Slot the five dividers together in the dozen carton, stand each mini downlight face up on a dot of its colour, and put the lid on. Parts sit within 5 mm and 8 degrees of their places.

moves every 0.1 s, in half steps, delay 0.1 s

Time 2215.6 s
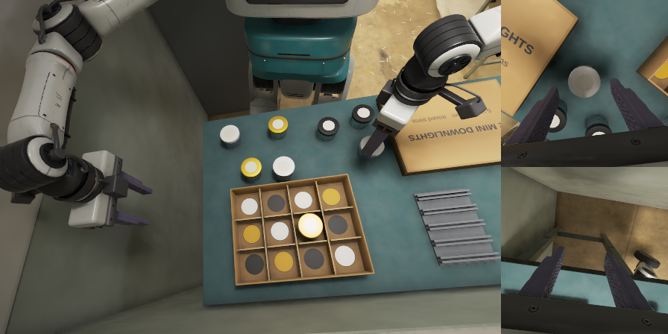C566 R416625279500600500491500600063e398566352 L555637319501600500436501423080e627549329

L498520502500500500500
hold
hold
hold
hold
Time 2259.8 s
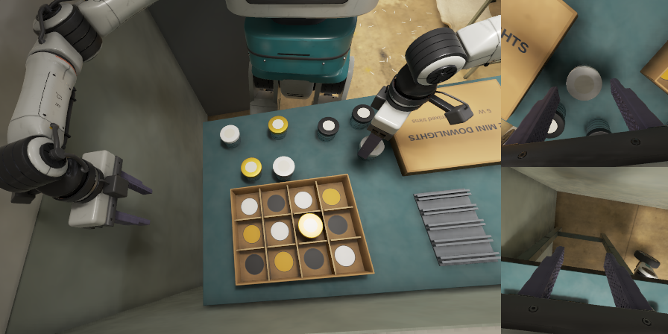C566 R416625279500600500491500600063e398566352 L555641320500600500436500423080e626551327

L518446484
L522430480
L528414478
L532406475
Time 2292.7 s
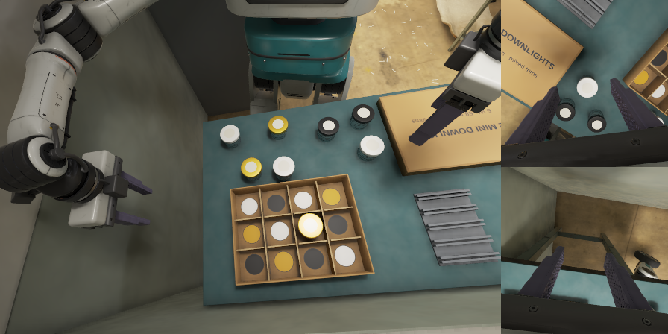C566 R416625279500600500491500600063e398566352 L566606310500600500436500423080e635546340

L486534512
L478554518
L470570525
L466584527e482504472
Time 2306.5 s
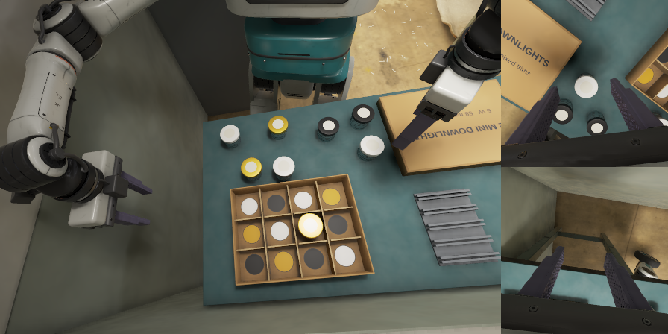C566 R416625279500600500491500600063e398566352 L564613312499600500436499423080e634548339

L512464490
L506482494
hold
hold
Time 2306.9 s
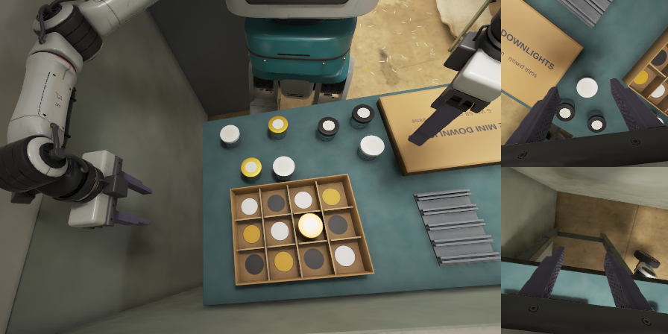C566 R416625279500600500491500600063e398566352 L566606310500600500436500423080e635546341

hold
L494516506
L486534512
L478554518
L470570525
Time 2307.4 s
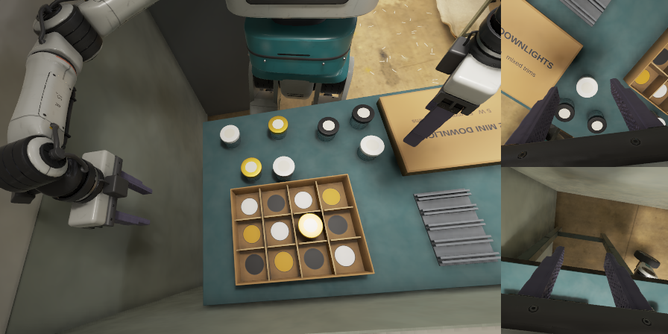C566 R416625279500600500491500600063e398566351 L565609311500600500436500423080e634546340

L464584529e484502472
L464592529e475502464
L472586524e475510464
L480574518e477516468
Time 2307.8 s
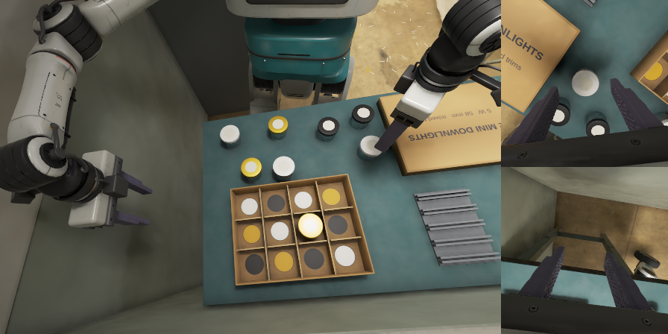C566 R416625279500600500491500600063e398566351 L558627317501600500436500423080e630547333

L488556510e486514478
L494538504
L498520502
hold
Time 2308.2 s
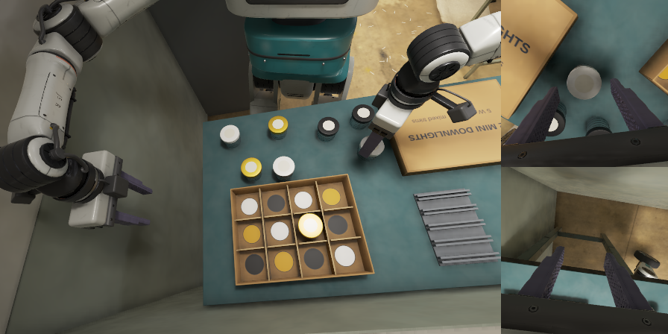C566 R416625279500600500491500600063e398566351 L555640320500600500436500423080e626550327

hold
hold
L504484496
L510466490
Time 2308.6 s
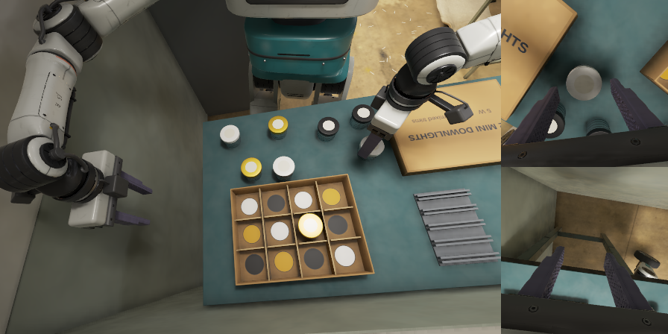C566 R416625279500600500491500600063e398566351 L555640320500600500436500423080e626550327

L518446484
L524430480
L530414475
L532406473502500500500e521484536
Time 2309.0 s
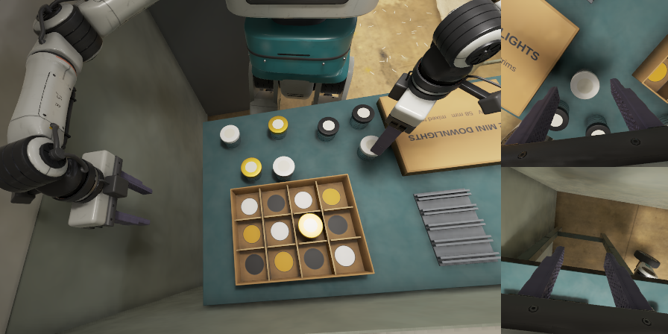C566 R416625279500600500491500600063e398566352 L559627316500600500436499423080e631549333

L530412477
L526426480
L518446484
L512464490
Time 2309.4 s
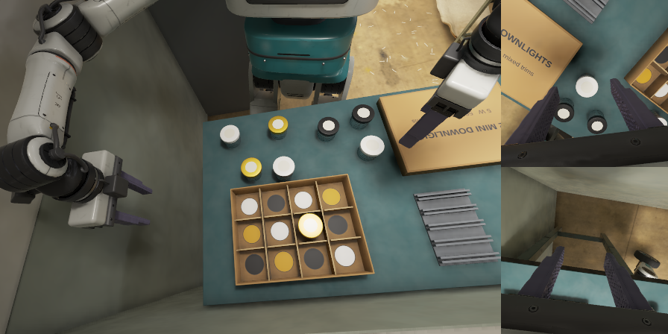C566 R416625279500600500491500600063e398566352 L565609311499600500436500423080e635547340

L506482496
hold
hold
hold
L494516504
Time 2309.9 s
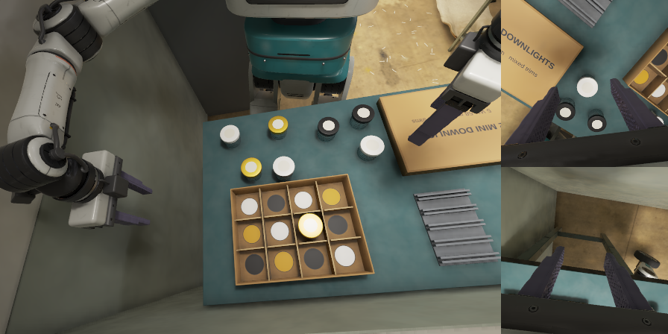C566 R416625279500600500491500600063e398566352 L566606310500600500436500423080e635546340

L486532510
L478552518
L470570525e486500480
L466586529e482498474
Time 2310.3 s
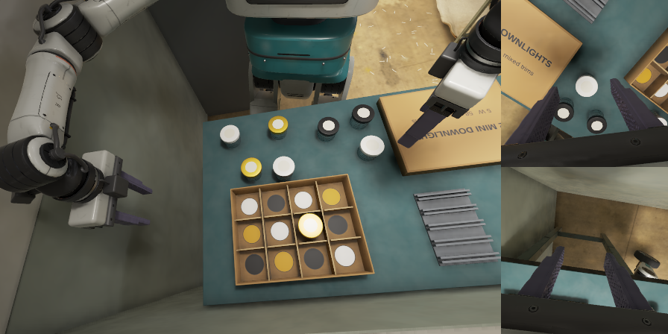C566 R416625279500600500491500600063e398566352 L564612313500600500436500423080e634547338

L466592529e473506464
L470586525
L478574516
L488556510
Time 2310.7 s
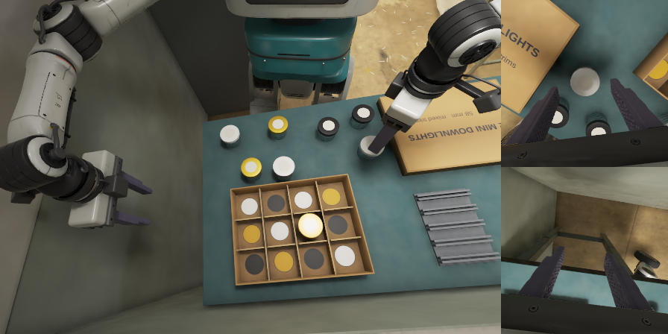C566 R416625279500600500491500600063e398566352 L557632318500600501436501423080e628548331

L494538506
L498520502
hold
hold
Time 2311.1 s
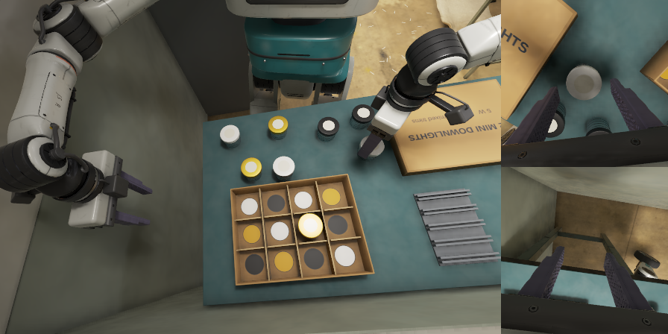C566 R416625279500600500491500600063e398566351 L555641320500600500436500423080e626550327

hold
L506484496
L512466490
L518446484
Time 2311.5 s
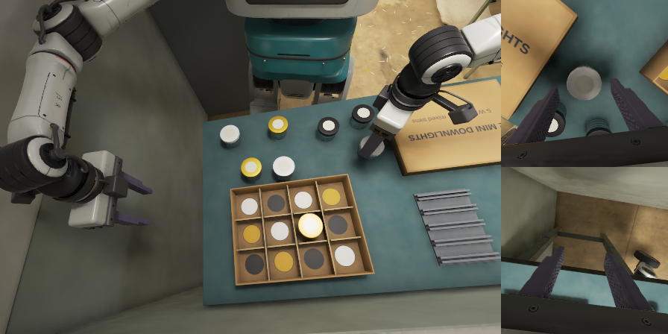C566 R416625279500600500491500600063e398566352 L556638319500600500436500423080e627550328

L524430482
L528414476
L532406473
L530412475
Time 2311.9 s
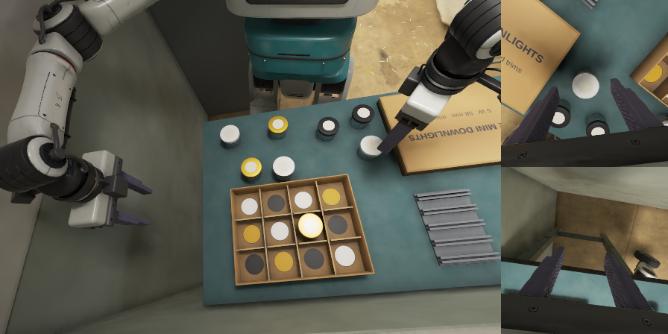C566 R416625279500600500491500600063e398566352 L561622314499600500436500423080e632549335

L526426480
L518444484500500498500
L512462488
L506482494
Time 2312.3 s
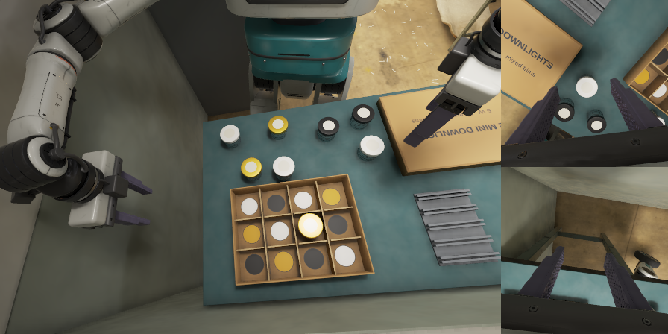C566 R416625279500600500491500600063e398566352 L566607311500600500436500423080e635547340

hold
hold
L494516506
L486534512e498498496
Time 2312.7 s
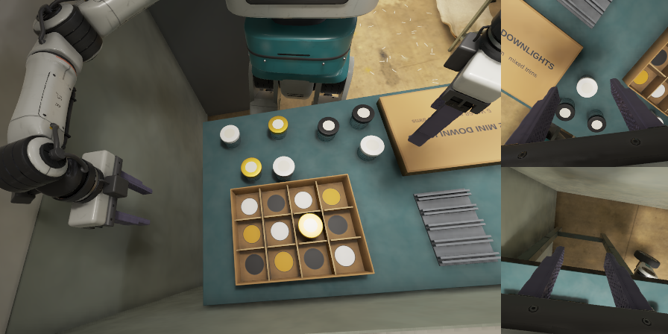C566 R416625279500600500491500600063e398566352 L566606310500600500436500423080e635547340

L478554518e494498490
L470570525
L466586529
L467592531
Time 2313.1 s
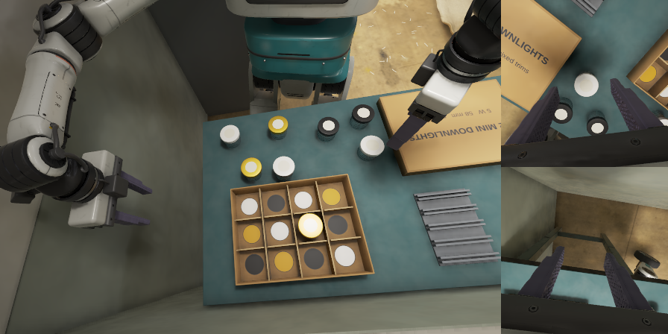C566 R416625279500600500491500600063e398566352 L561619315500600500436500423080e633547337

L470586525
L478574518e479510470
L488556510
L494538504
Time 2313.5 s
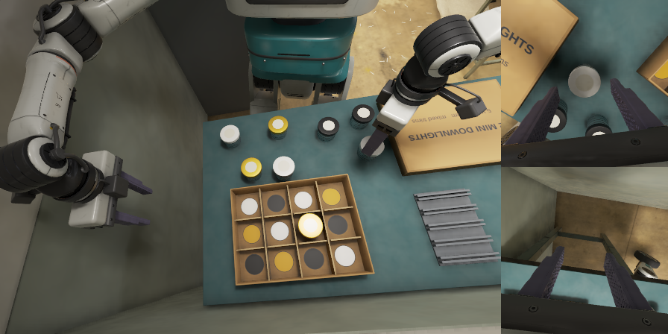C566 R416625279500600500491500600063e398566352 L555637319501600500436501423080e628550329

L498518502
L500506500
L500500500
hold
L502496500
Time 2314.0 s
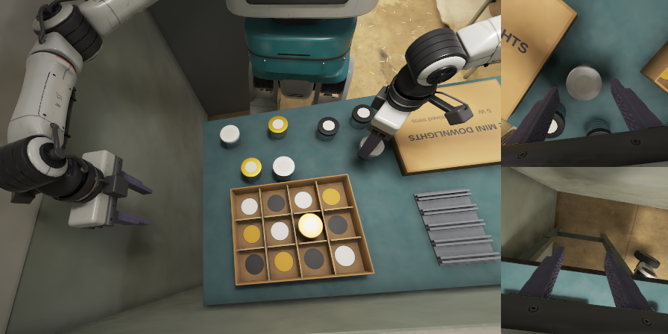C566 R416625279500600500491500600063e398566352 L555641320500600500436500423080e626551327

L504484496
L510468490
L518448484
L524430482
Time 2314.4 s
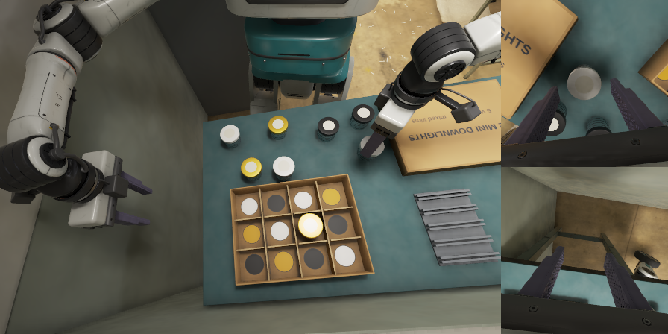C566 R416625279500600500491500600063e398566352 L556637319500600500436500423080e628551329

L530414477
L532406473e521482536
L530412475
L524426480
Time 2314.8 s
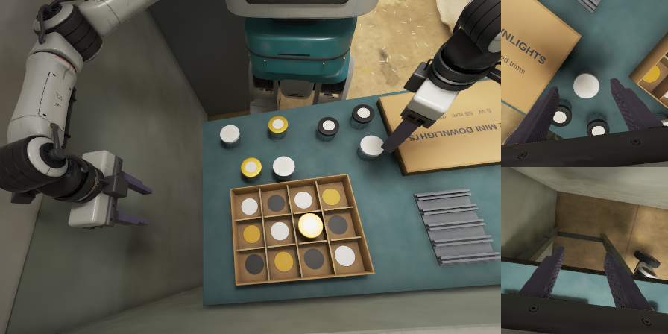C566 R416625279500600500491500600063e398566352 L562619314499600500436500423080e634548337

L518446484
L512464488
L506482494
hold
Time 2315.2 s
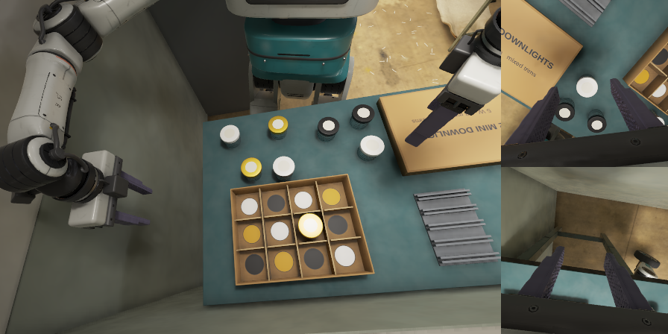C566 R416625279500600500491500600063e398566352 L566606310500600500436500423080e635547340

L500500500
hold
L500502502
L494516506
L486532510
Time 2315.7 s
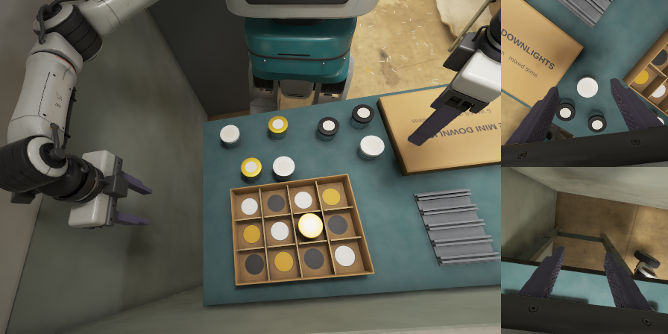C566 R416625279500600500491500600063e398566351 L566606310500600500436500423080e635546340

L478552516
L470570525e488502480
L466584529e484502474
L466592529e477506466
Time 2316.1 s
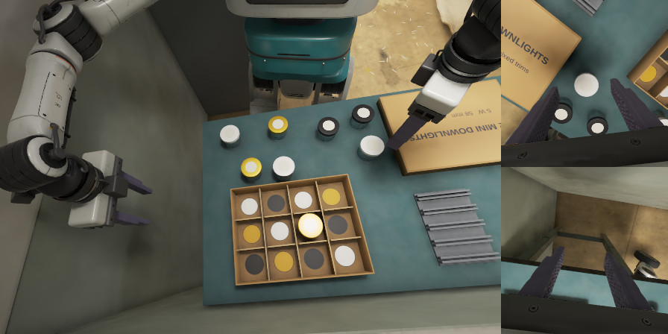C566 R416625279500600500491500600063e398566351 L561619315500600500436500423080e633547337

L472586524
L478574518
L486556510
L494538504
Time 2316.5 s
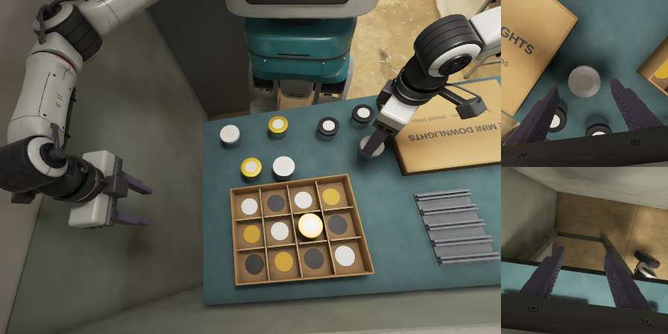C566 R416625279500600500491500600063e398566351 L555637320501600500436501423080e627549329

L498518500
L500506500
hold
hold
L506484496
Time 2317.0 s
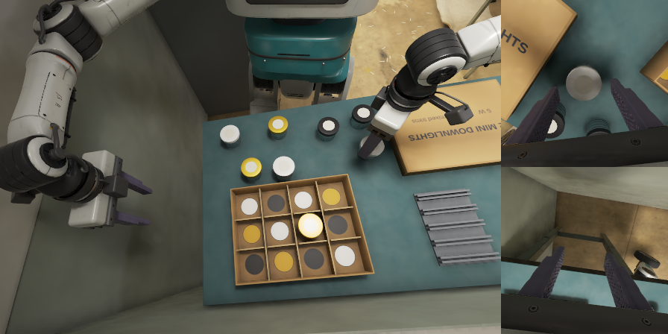C566 R416625279500600500491500600063e398566351 L555641320500600500436500423080e626551327

L512466492
L518446486
L522430480e523482534
L528414476
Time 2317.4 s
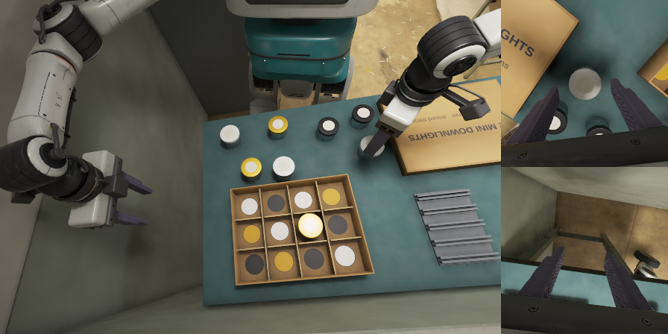C566 R416625279500600500491500600063e398566352 L557634318500600500436500423080e630550331

L532406473
L530412475
L526426480
L520446484
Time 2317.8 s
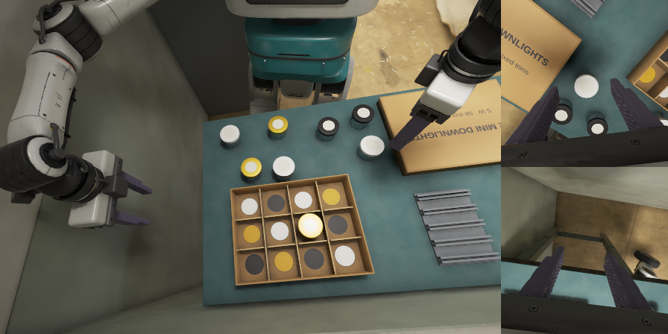C566 R416625279500600500491500600063e398566352 L563614313499600500436500423080e634548339

L512464490
L506482494
L502494498
hold
